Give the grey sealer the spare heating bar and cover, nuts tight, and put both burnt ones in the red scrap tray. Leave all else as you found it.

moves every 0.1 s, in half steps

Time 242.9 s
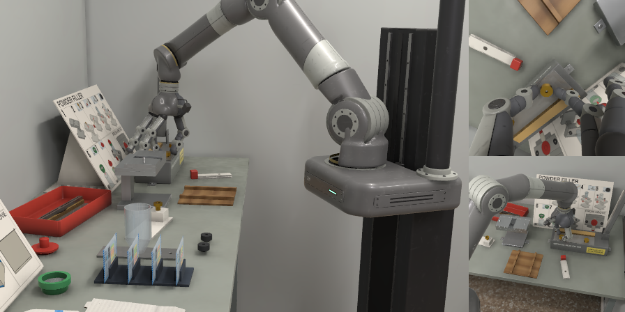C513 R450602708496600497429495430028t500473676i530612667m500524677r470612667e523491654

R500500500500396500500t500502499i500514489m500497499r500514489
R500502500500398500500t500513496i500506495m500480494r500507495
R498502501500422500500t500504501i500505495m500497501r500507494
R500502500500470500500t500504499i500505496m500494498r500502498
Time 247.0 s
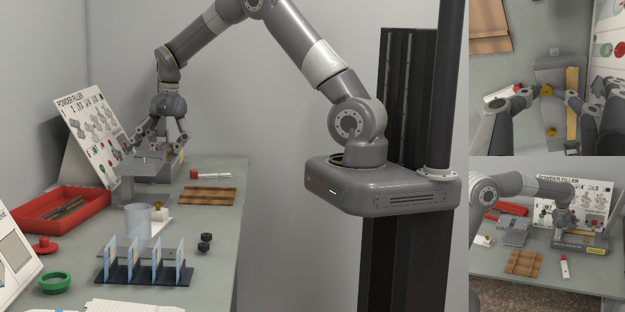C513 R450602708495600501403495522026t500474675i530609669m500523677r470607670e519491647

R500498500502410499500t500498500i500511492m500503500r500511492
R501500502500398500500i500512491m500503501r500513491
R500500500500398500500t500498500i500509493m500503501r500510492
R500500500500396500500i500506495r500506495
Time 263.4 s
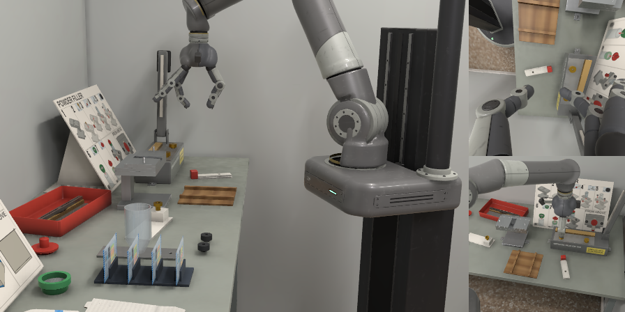C513 R474565710500600500400500502049t500463676i530622659m500535678r470624657e539476639

hold
R500500500
done
